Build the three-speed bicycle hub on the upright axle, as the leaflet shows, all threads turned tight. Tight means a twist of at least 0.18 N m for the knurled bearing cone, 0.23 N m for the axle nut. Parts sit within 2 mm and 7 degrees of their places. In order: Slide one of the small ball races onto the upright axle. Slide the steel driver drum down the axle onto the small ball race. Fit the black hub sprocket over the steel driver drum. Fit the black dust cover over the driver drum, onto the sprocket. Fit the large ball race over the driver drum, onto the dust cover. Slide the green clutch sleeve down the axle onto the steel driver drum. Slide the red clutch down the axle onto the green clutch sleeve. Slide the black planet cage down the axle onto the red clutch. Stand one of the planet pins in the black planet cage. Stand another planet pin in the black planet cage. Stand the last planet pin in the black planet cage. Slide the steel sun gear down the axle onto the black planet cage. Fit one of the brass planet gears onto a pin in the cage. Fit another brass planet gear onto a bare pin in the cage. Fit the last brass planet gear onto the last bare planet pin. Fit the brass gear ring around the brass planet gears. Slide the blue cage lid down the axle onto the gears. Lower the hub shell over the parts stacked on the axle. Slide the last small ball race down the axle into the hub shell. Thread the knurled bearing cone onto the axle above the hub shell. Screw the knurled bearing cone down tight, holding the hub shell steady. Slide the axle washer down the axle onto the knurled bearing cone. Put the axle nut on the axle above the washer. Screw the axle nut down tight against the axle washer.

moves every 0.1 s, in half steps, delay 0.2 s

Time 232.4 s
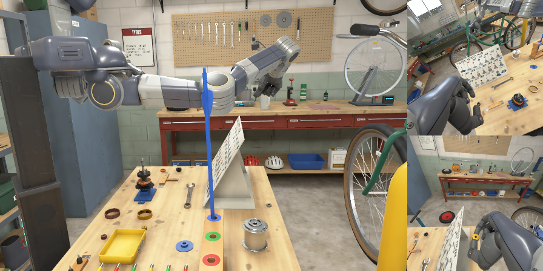C515 R546539522452585522542500591003t518533606i519559608m507544565r490542558l478541553e505524441 L423534567499596473400500503009t518470606i518435608m506456574r490459566l478460559e343537605

hold
hold
hold
hold
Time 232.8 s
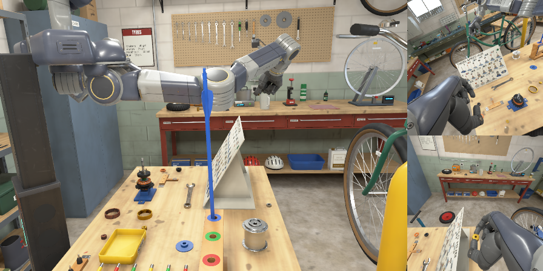C515 R546538522452585522542500591003t518533606i519559608m507544565r490542558l478541553e505522441 L423533567499596473400500504009t518470606i518435608m506456574r490459566l478460559e343535605

R487502498501496498500
R474510502501492498500
R458522505500484500500
R441532506500478500500
R424540509500472500500
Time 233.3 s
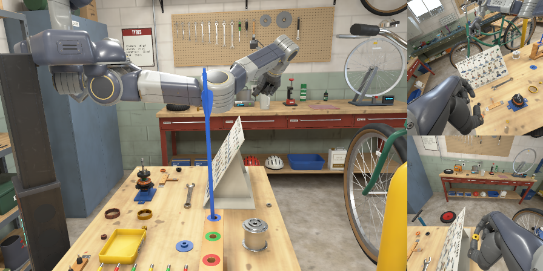C515 R544539522452585521540500592003t518533606i519559608m507544565r490542558l478541553e504523440 L423533567499596473400500504009t518470606i518435608m506456574r490459566l478460559e343535605

R414546512500466500500t500501500i501495497e494534498
R410550512500464500500t500502500i501494497
R410550509500464500500t500503499m500501499r500501499l501501499
R411552507500464500500m500501498r500501498
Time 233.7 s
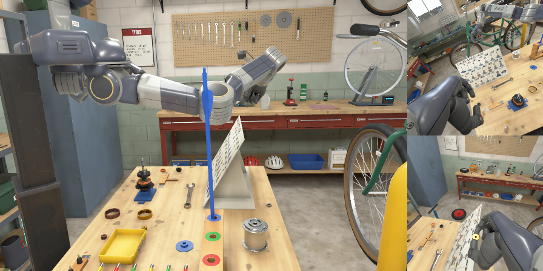C515 R528548524449585510519500598003t518533606i519559608m507544565r490542558l478541553e503531439 L423533567499596473400500504009t518470606i518435608m506456574r490459566l478460559e343535605

R409552506500464500500
R409552506499466502500i501495497l500500499e491534510
R408552503499466502500t500502499i501496498e491532510
R411554500502464501500m500500501r500500501l500500501e488536514
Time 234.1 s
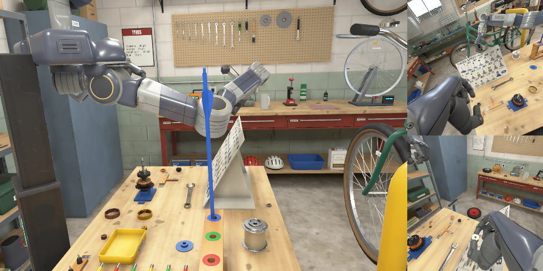C515 R508560526448585496492500600004t518533607i519558608m507545564r490543557l478542552e501541440 L423533567499596473400500504009t518470606i518435608m506456574r490459566l478460559e343535605

R410554497502464501500e489534517
R411554496500466500500e487532515
R412556494500466500500m500499501l501499501e486532517
R412556491500464500500i500496498e487530520
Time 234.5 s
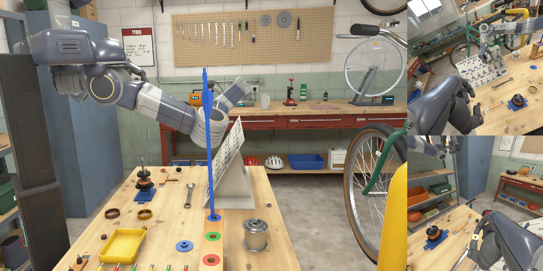C515 R489573526451585482465500594004t518532607i519558608m507545564r490543557l478542552e498548442 L423533567499596473400500504009t518470606i518435608m506456574r490459566l478460559e343535605

R411554493500466500500m500499501r500499501e487530523
R411554496500466500500e487528527
R410554497500466500500e488526533
R410554497500466500500e486524539
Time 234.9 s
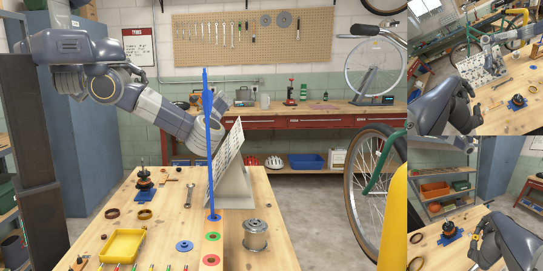C515 R469585524457585469442500581003t518532607i518558608m507544565r490542558l479541553e495555446 L423533567499596473400500504009t518470606i518435608m506456574r490459566l478460559e343535604

R412552498500468500500e484524542
R422546501501472498500e485520540
R434538501503476499500e487516537
R452526499502484501500t499503498e490510529
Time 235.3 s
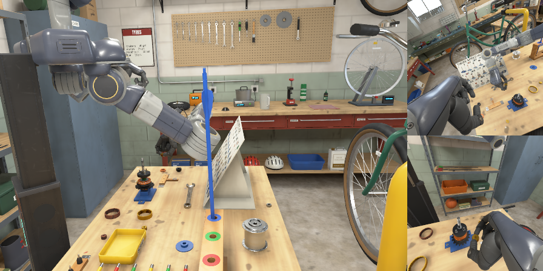C515 R448599524468585458421500561003t518532607i518558608m507544565r490542559l479540553e491562456 L423533567499596473400500504009t518470606i518435608m506456574r490459566l478460559e343535605

R469516499500490500500t499502499
R487508498
hold
hold
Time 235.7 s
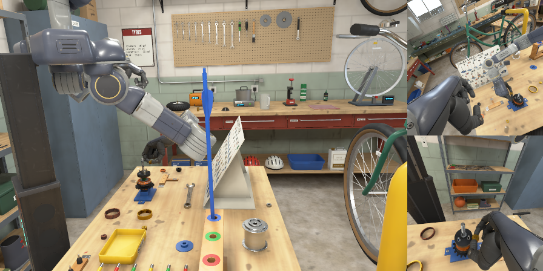C515 R439604524473585455414500551003t518533607i518558608m507544565r490542559l479540553e489564461 L423533567499596473400500504009t518470606i518435608m506456574r490459566l478460559e343535605

hold
hold
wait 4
R496502492
R490504486502500501500
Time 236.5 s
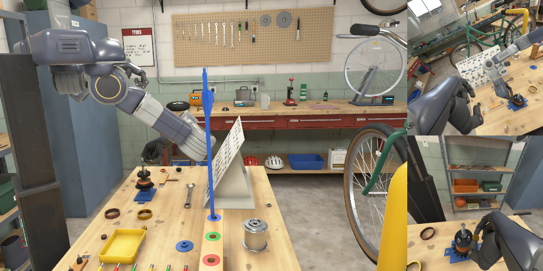C515 R439604524473585455414500552003t518533607i518558608m507544565r490542559l479540553e489564460 L423533567499596473400500504009t518470606i518435608m506456574r490459566l478460559e343535605

R485508483
R481508482503500499500
R487508487
R493508493
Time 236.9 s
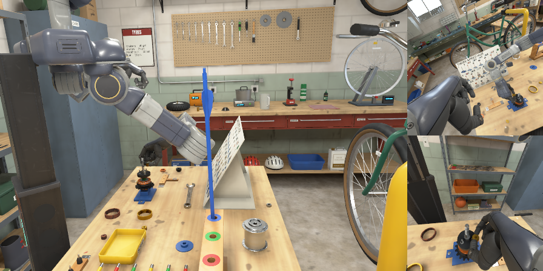C515 R436606521473585456414499552003t518533607i518558608m507544565r490542559l479540553e488565458 L423533567499596473400500504009t518470606i518435608m506456574r490459566l478460559e343535605

R498508496
hold
R500504500
R498504499
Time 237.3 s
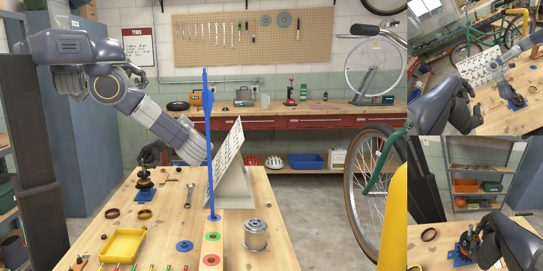C515 R435608520473586456414499552003t518533607i518558608m507544565r490542559l479540553e487567456 L423533567499596473400500504009t518470606i518435608m506456574r490459566l478460559e343535605

R499504497
hold
R499502497
hold
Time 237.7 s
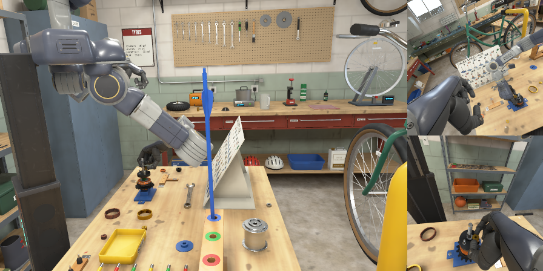C515 R435609520473586456414499552003t518533607i518558608m507544565r490542559l479540553e487567456 L423533567499596473400500504009t518470606i518435608m506456574r490459566l478460559e343535605

hold
hold
R499504497
R499508497
R499510497
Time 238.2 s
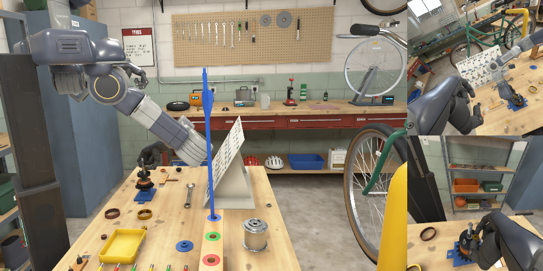C515 R435609520473586456414499552003t518533607i518558608m507544565r490542559l479540553e487567456 L423533567499596473400500504009t518470606i518435608m506456574r490459566l478460559e343535605

R499508497i501497498
Rt500501500i500499500
Rt500499500i500501500
Rt500497500i499502500
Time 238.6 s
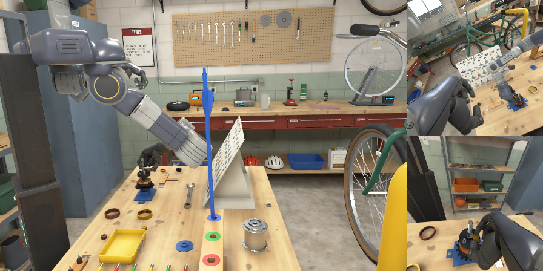C515 R435611520473586456414499552003t518533607i518558608m507544565r490542559l479540553e486568456 L423533567499596473400500504009t518470606i518435608m506456574r490459566l478460559e343535605

Rt500496501i500503499
Rt500496500i500504499
Rt500498500i500503500
hold
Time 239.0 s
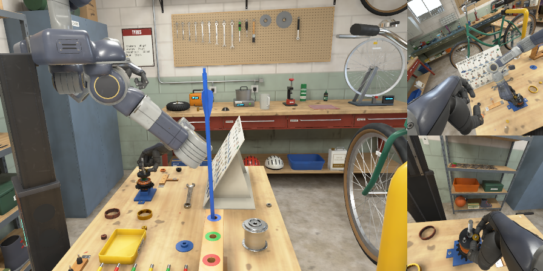C515 R435611520473586456414499552007t518530607i518560608m507544565r490542559l479540553e486568456 L423533567499596473400500504009t518470606i518435608m506456574r490459566l478460559e343535605

Rt500501499i499502500m500500502r500500502l500500502
Rm500500505r500500503
Rm499500506r500500504
Rm499500506l500500502
Rr500500502
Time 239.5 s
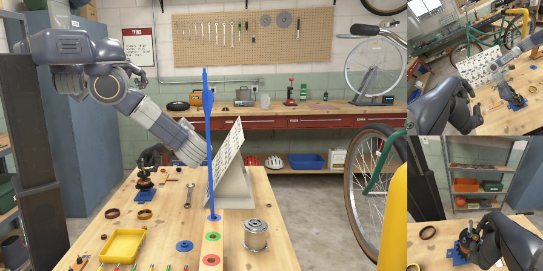C515 R435611520473586456414499552010t518529607i518564608m507544567r490542560l478540555e486568456 L423533567499596473400500504009t518470606i518435608m506456574r490459566l478460559e343535605

R498498499r500500502l500500502
R498488499m500500502r500500502l500500502
R500476500i500499500
R506468509r500499501e514482515
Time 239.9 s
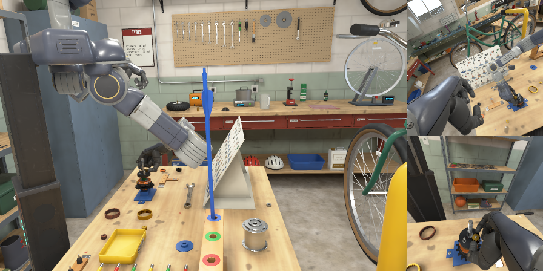C515 R435611520473586456414499552010t518529606i517565608m506543573r490542563l478540557e486568456 L423533567499596473400500504009t518470606i518435608m506456574r490459566l478460559e343535605

R511464519500498500500r500499501
R513468528503494499500l501499501
R508476534507488497500t500498500i500502500
R498488535508478496500
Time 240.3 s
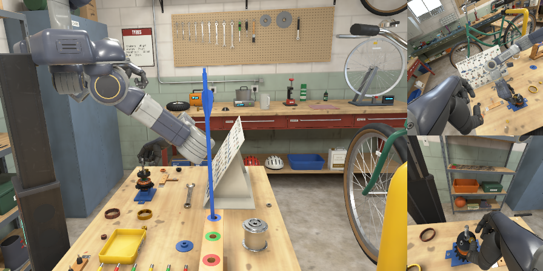C515 R437604524474586456414499551010t518529606i517565608m506543574r490541565l478540558e489563461 L423533567499596473400500504009t518470606i518435608m506456574r490459566l478460559e343535605

R491500535512472493500l500499501
R486510534513470495500
R481518531512468496500
R477528528512468496500
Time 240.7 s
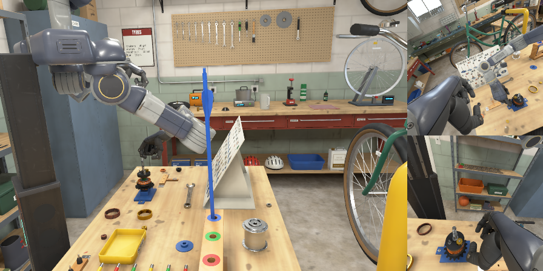C515 R437602531482589458407499537013t518527606i518567608m506543574r490540566l479539559e489560471 L423533567499596473400500504009t518470606i518435608m506456574r490459566l478460559e343535605

R476536525512468496500e479490553
R474542521513468499500e475492551
R472542520513468499500
R472542520513468499500
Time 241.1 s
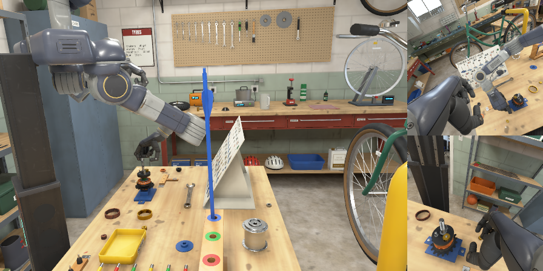C515 R432609539496593464401500510013t518527606i518567608m506543574r490540566l478539560e484558487 L423533567499596473400500504009t518470606i518435608m506456574r490459566l478460559e343534605

R474540521512468501500
R475538522512468501500
R477534523512468501500
R479530524512468503500
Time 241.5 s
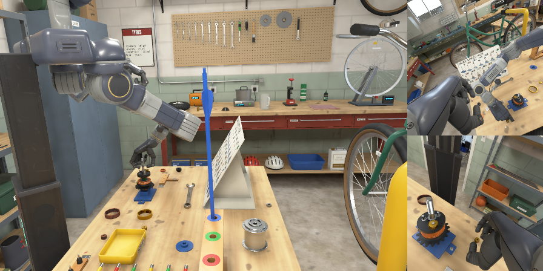C515 R427619545504596472401499485013t518527606i518567608m506543574r490540566l478539560e475558497 L423533567499596473400500504009t518470606i518435608m506456574r490459566l478460559e343535605

R480528523512468503500
R483522518511474502500
R489514512508484503500
R494506506504492501500
